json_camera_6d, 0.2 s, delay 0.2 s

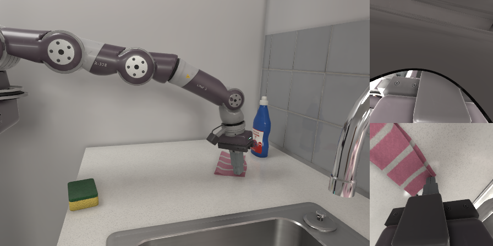R 164 142 775, 16 95 28, 75 6 -66, 0. L -671 -153 800, -2 97 24, 96 -4 27, 94. Camera 347, 2 -97 -24
{"right": {"position": [0.164, 0.142, 0.775], "rotation": [0.638, -0.319, 0.701, 0.752, 0.065, -0.656], "gripper": 0.000}, "left": {"position": [-0.671, -0.153, 0.800], "rotation": [-0.269, -0.236, 0.934, 0.963, -0.044, 0.266], "gripper": 0.094}}

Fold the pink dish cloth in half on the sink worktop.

{"right": {"position": [0.164, 0.142, 0.775], "rotation": [0.639, -0.318, 0.701, 0.752, 0.066, -0.655], "gripper": 0.024}, "left": {"position": [-0.671, -0.153, 0.800], "rotation": [-0.269, -0.236, 0.934, 0.963, -0.045, 0.265], "gripper": 0.094}}
